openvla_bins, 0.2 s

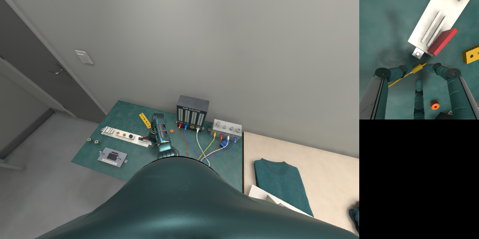R -174 157 879, -13 43 89, 24 -86 45, 34, tips 0 -26 152, 22 13 153, -22 13 152. Base. Camera 1651, 0 -55 -83

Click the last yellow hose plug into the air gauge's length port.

129 136 133 128 129 127 46 128 132 128 124 125 128 131 126 128 128 128 128
